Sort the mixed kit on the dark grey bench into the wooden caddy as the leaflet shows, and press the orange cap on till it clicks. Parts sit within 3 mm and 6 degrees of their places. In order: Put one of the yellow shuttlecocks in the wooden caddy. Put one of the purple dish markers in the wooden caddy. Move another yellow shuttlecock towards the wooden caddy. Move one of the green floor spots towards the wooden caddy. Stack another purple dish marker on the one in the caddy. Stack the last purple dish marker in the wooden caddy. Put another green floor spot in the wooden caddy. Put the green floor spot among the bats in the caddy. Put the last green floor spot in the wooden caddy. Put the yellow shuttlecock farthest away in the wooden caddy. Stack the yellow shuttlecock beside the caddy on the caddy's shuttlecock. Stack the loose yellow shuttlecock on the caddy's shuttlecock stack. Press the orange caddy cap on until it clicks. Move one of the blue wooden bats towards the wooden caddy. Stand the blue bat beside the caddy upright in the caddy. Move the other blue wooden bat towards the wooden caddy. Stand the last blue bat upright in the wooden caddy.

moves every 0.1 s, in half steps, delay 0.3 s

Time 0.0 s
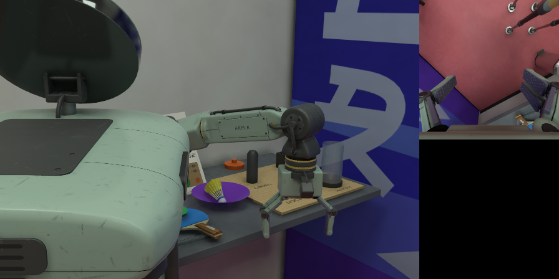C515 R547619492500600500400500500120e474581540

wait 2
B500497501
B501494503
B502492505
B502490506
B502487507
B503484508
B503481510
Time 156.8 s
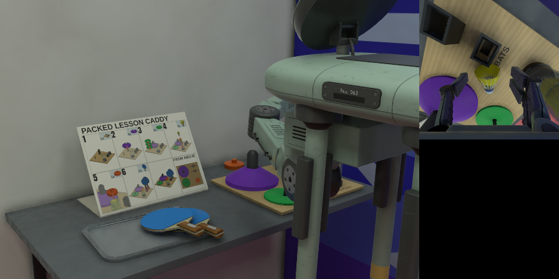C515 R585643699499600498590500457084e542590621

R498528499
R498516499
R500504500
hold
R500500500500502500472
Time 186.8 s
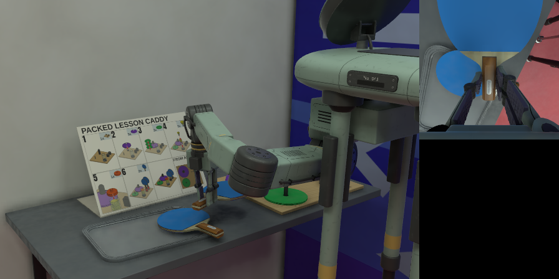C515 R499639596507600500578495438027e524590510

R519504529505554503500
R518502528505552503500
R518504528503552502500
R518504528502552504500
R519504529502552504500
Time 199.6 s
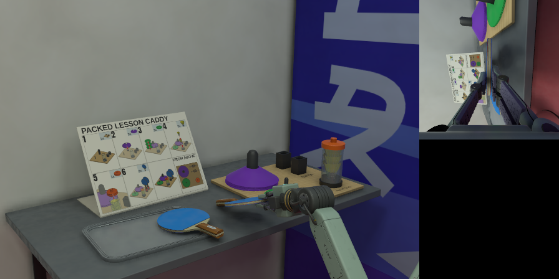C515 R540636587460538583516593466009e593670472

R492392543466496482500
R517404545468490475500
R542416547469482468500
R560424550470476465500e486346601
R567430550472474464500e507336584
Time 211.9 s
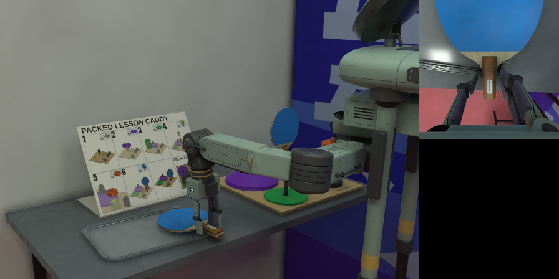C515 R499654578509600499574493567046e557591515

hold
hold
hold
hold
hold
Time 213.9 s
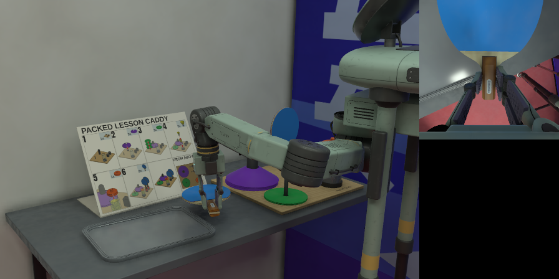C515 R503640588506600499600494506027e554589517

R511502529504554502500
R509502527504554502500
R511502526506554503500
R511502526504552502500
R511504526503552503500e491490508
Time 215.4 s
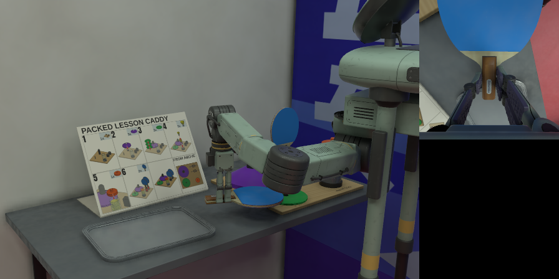C515 R511642608501600503517502401027e544594524

R511502526500554503500
R511502526501554501500
R509502527501554501500
R509502527500554503500
R511502526500554503500
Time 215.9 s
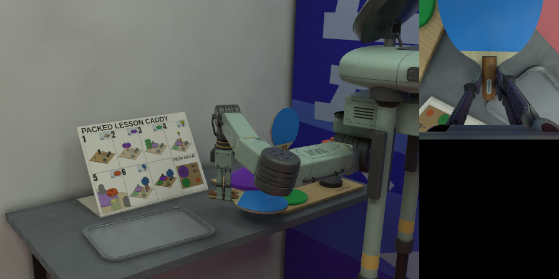C515 R514643616499600503462502407027e539597529

R511502523500550503500
R508502520500542503500
R505500514499524501500
R503500506500508500500
hold
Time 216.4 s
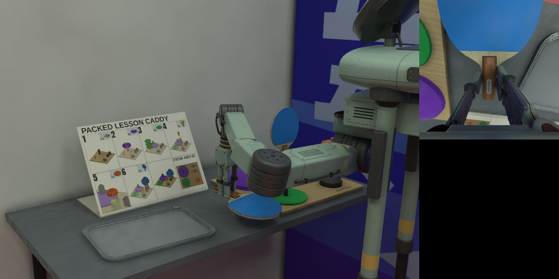C515 R517644623498600504424501435027e535599533

hold
hold
R500520497499500499500
R500540497
R500546497499500499500
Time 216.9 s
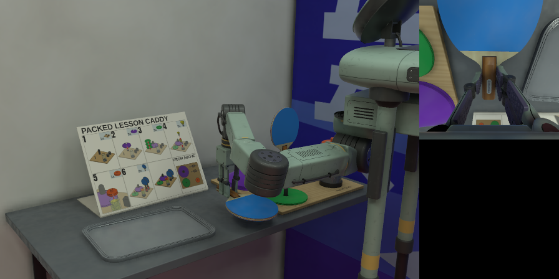C515 R517644624497600505419501441027e535599534

R500536497
R501528499
R500522500500500500519
R500512500
hold
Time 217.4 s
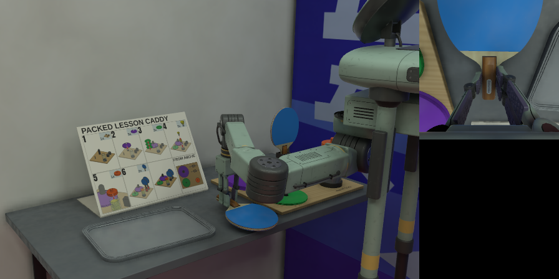C515 R517653623498600504419501441027e535604533

R500500500
hold
hold
hold
hold
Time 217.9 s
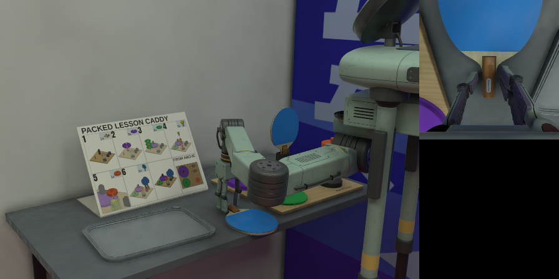C515 R517655623498600504419501441047e536605533

R500480500
R501460499
R501442499
R501438499
R500442500500498497500
R499452499
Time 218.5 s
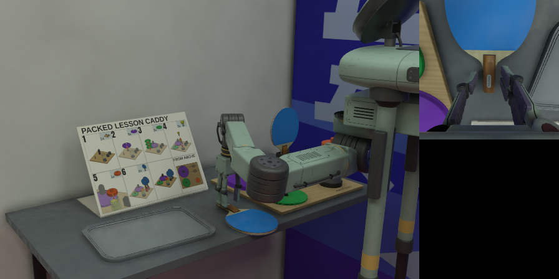C515 R517650623498600504419501441046e535603533

R499472499500500500500
hold
hold
hold
hold
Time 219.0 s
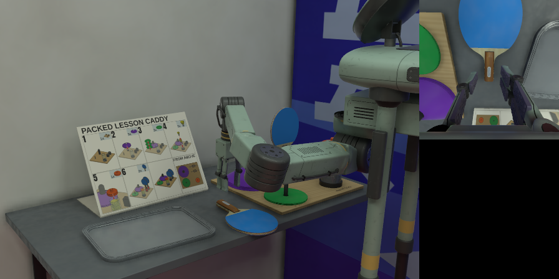C515 R517638623499600504419501441046e535596534

B499500500
B495503503
B486507509
B476511516
B465515522
B458519527
B450523532
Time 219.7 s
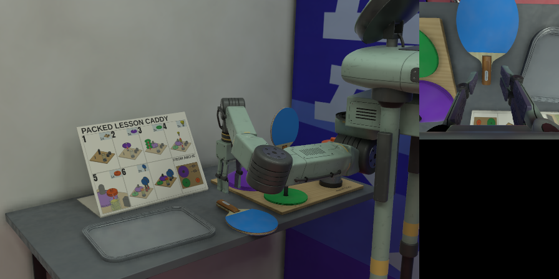C515 R518638617499600504420501439046e536596530

B445524535
B440526538
B437527540
B436528541
B437527541
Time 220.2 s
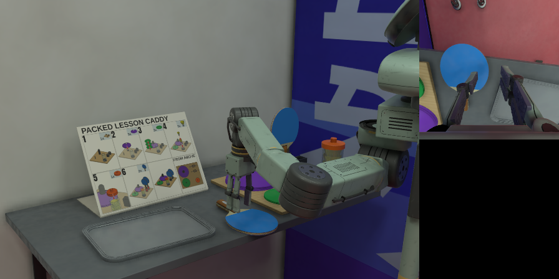C515 R524638578498600504428501431047e551596496

B442525538
B447524534
B452522531
B459518527
B467514521
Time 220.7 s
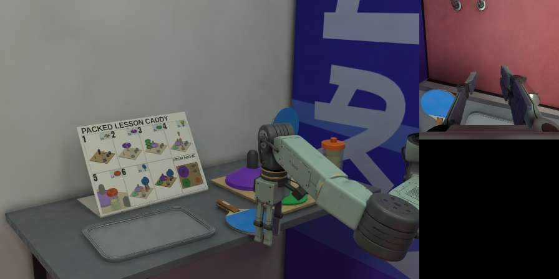C515 R540638528498600504439501421047e579596451

B477511515
B487507509
hold
R499502503
hold
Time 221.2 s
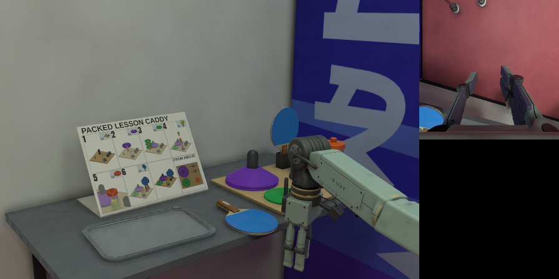C515 R552638501497600504445501416047e599596425

hold
hold
hold
R498492525515490505486
R498484551530480509500
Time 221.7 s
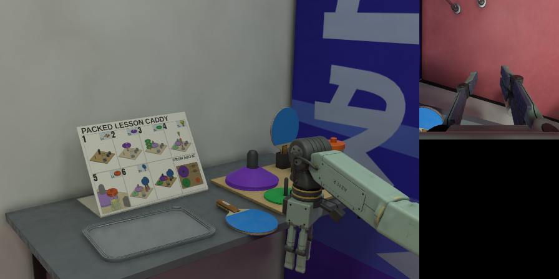C515 R552638501497600503445501416047e600596424

R497480569540472511500
R496480573544470512500
R495482576546470511500
R495486574548470510500
R493488575551472507500
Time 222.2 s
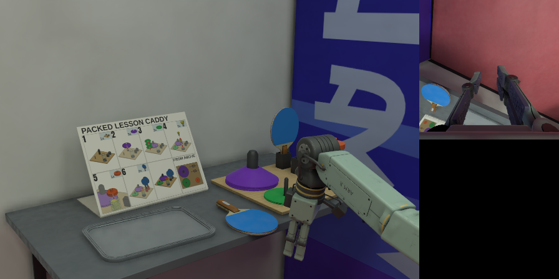C515 R551635512489597524458517411032e601601423

R491490576552472504500
R485494578551474502500
R482498580552476500500
R476502582554478499500
R472508583556480498500
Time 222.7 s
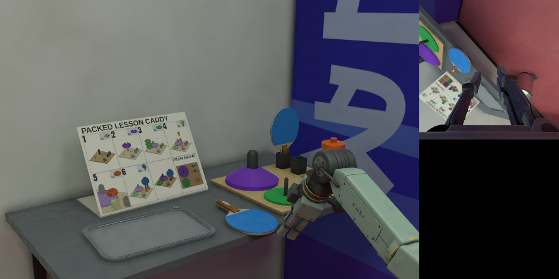C515 R549631532473577557480553418033e604618423

R479520578557482495500
R491532576556484494500
R506546569554488494500
R517558565556490494500
R517552551547492493500
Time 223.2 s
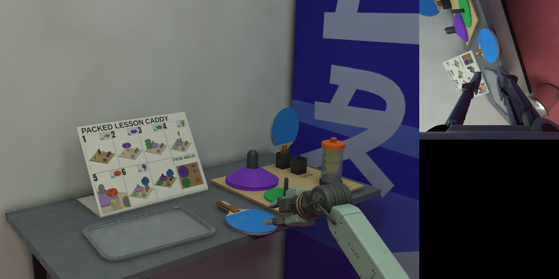C515 R543634553462544581495587451032e606645432

R515538539535494496500
R509522522519496498500
hold
hold
hold
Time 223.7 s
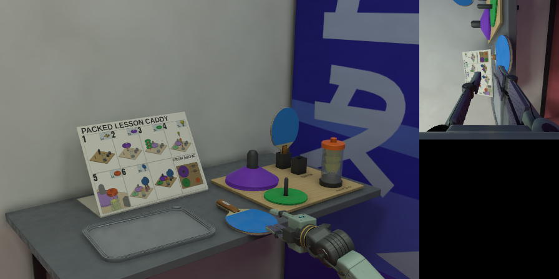C515 R547646567457510589502599490033e628674449

hold
R499518513
R496538526e502514519
R493554534502500499500e503516523
R491558536504500498500e500514522
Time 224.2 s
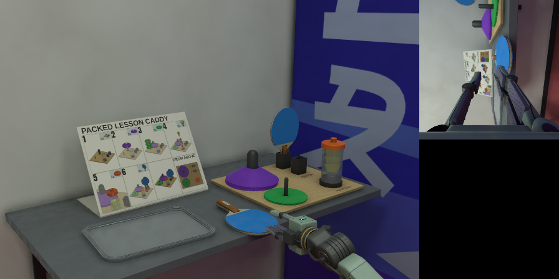C515 R547647567456510589502600491032e630675450

R491548536e494512522
R490534533e491512525
R488522529500500500500e490514528
R489510526
R489504526
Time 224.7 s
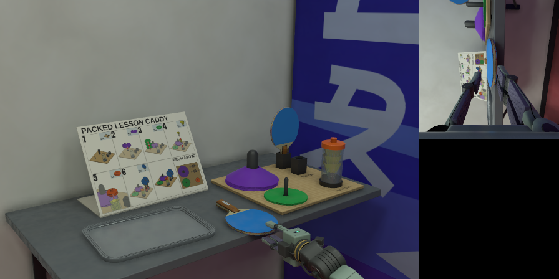C515 R545660577457508590503600492033e629678455

R488502523
R490502513
R498500505
hold
R502500499500500500468
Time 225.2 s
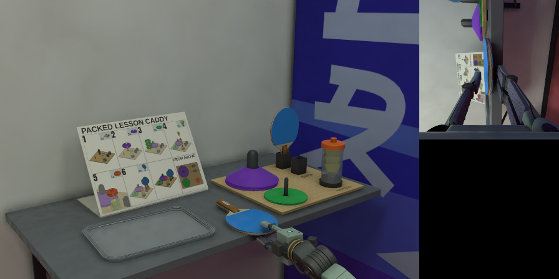C515 R542662584457508590503600492032e626682463

hold
hold
hold
hold
hold
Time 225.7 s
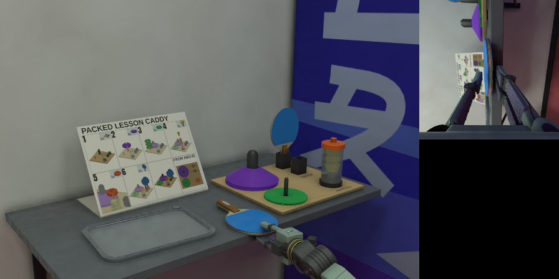C515 R542662584457508590503600492024e626682463

hold
hold
hold
hold
R497478503490500496500
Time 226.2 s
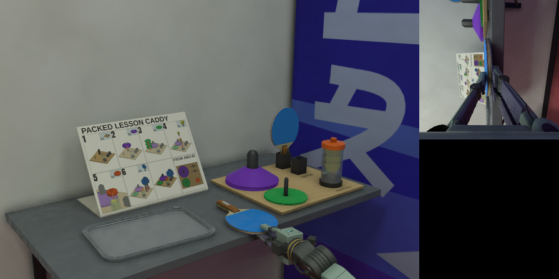C515 R542662584456507590503600493011e626682463

R496452506483500492500
R497434508477500488500
R497428508475500487500
R495422509475498487500
R494420511478498490500
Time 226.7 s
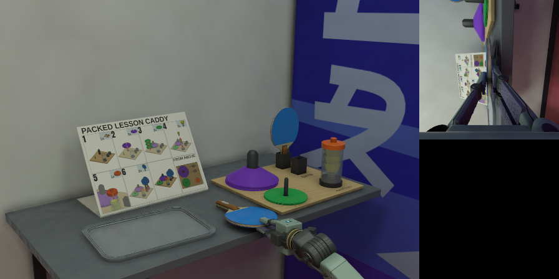C515 R542655584457514589505599487009e624683467

R490410517478500490500
R487404525473500488500
R484398535470500487500
R482394540468500485500
R485392541467498484500
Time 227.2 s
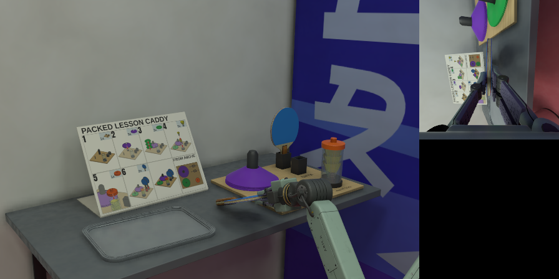C515 R540633588460540582517592464009e594671472

R496396541468496481500
R522404543469488474500
R553416543469482468500e468344598
R572422541469476463500e488334585
R580428540471474462500e509326568
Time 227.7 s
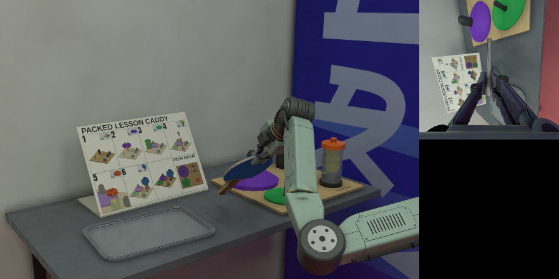C515 R537606598469571564533571438009e559625488

R579432538474474463500e527336564
R580432540473472462500e541364580
R580432540473472462500e548400597
R577434537474474463500
R563446530479480472500
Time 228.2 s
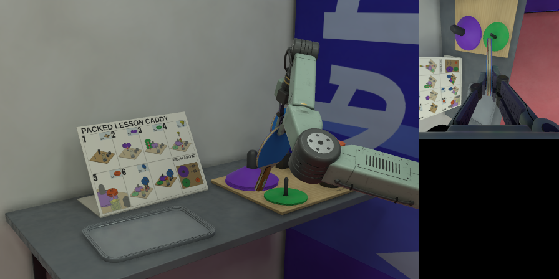C515 R557587609488593534567534433009e558581509

R544462521485486480500
R522482510
R506494504498498496500
R500500500
hold
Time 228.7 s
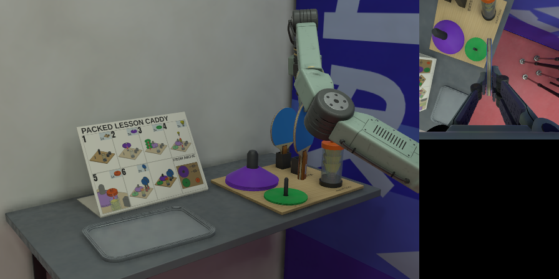C515 R573572617509599514583500444009e571563534

hold
hold
R498500501
hold
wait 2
B503499498
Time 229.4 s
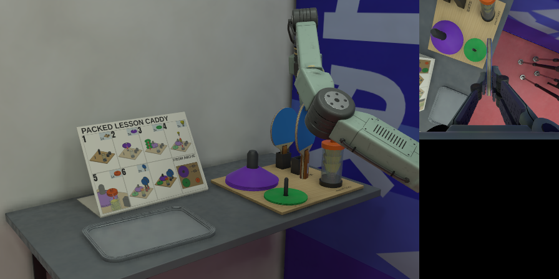C515 R573572617510599514583500444009e571563534

B511495492
B522489483
R498504505497500499500 B533483474
R498504505 B542479467
B550475461
B555471456
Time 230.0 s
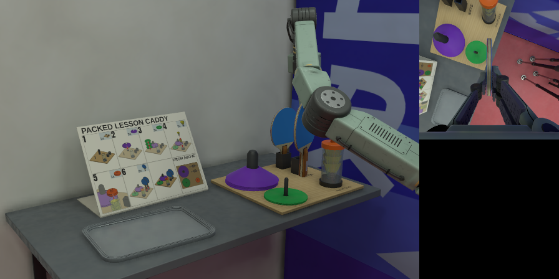C515 R573572623510598514582500443009e568563540

B557470454
B558470453
B555471456
B551473459
B545477464
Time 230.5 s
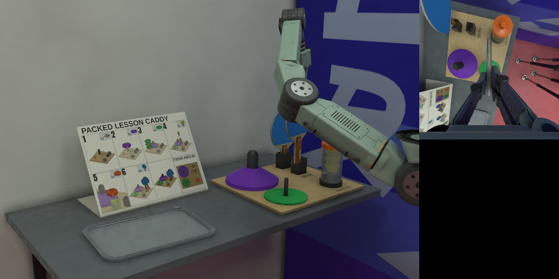C515 R575573663512599511573499431009e559563581

B537481470
B527486479
B516492487
hold
hold
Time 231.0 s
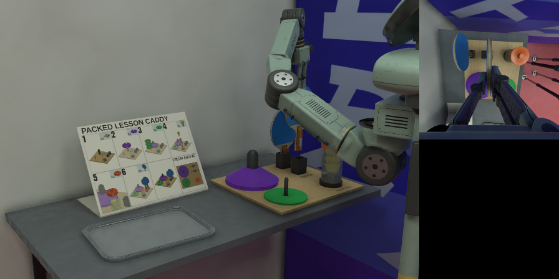C515 R583573701514599509562499421009e555563623

hold
hold
hold
hold
hold
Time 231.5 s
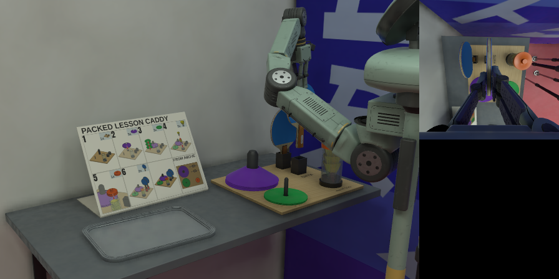C515 R585572706514599510560499420009e555563629

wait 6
R500498497
hold
hold
hold
R505518509
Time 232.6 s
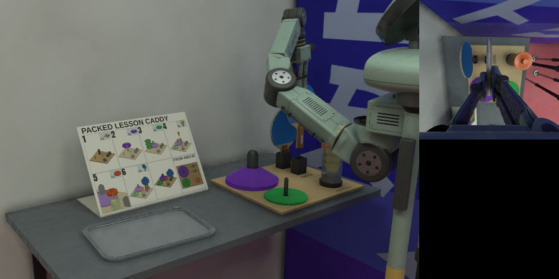C515 R585572706514599509560499420009e555563629

R509536513
R509546513
R505544509
R501536504
R499528501
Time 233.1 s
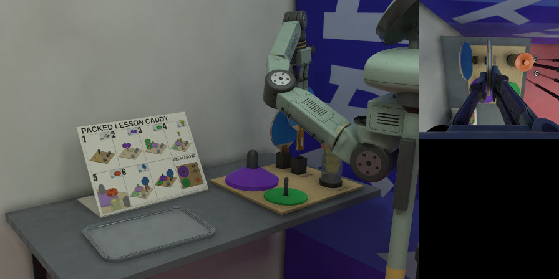C515 R586577708514599509560499420009e554566630

R499524499
R500526500e488504487
R500534500500500500500e487498482
R500544500e485508487
R499546499
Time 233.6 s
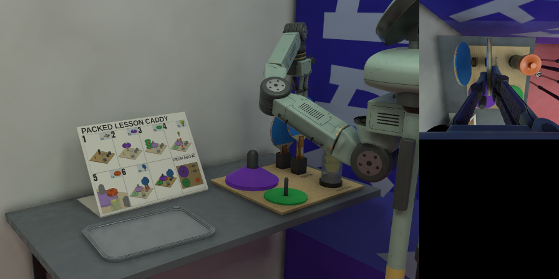C515 R586586709514599510560499420009e550570628

R500540500
R500530500
R500518500
R500510500
R500504500500500500519
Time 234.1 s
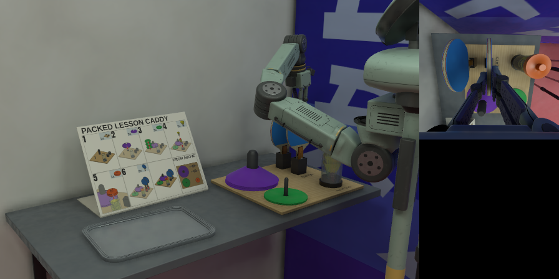C515 R586597709514599510560500420009e547573626

hold
hold
hold
hold
hold
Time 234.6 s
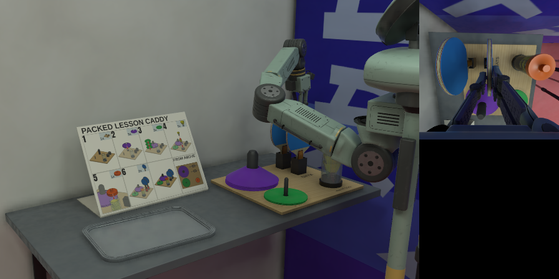C515 R586599709514599509560499420015e546574626

hold
hold
R497478497
R495454494
R495434494
R496428493500500500540
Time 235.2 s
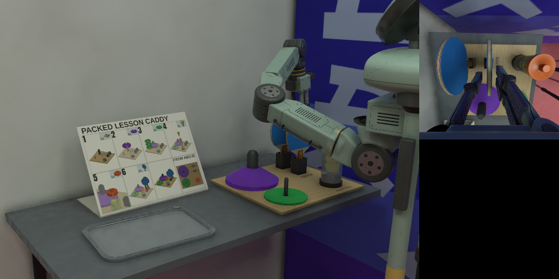C515 R586599709514599509560499420028e547573626

R508426479501500501540
R523428460500500500540
R541444438500500500540
R553464427500500500538
R550478433
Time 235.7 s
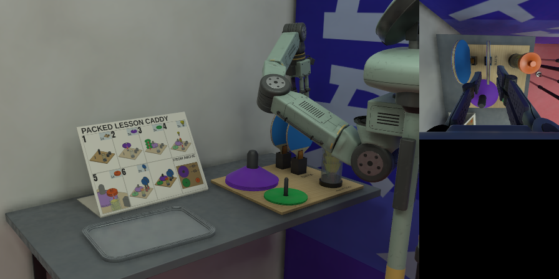C515 R586583706514599510560500420035e550566625

R536484451
R520492474
hold
R500502500
hold
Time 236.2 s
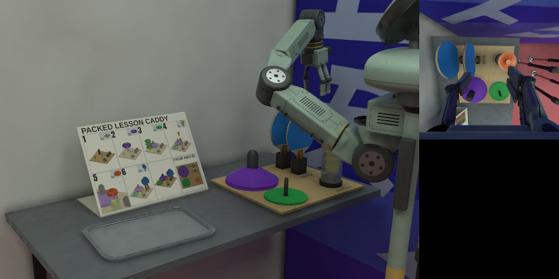C515 R598573690513599511560501420080e548560618

hold
hold
hold
hold
hold
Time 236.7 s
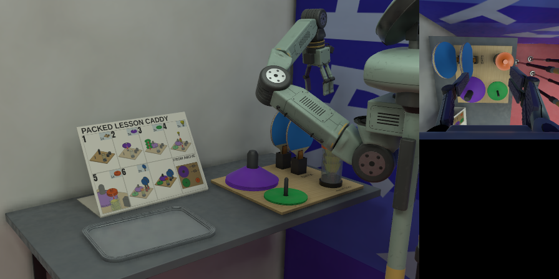C515 R598573689513599510560500420080e548560618

hold
hold
hold
hold
hold
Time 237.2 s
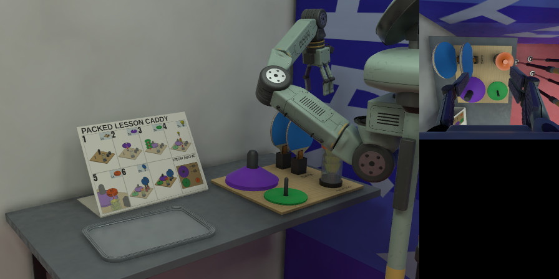C515 R598573689514599510560500420080e548560618

done
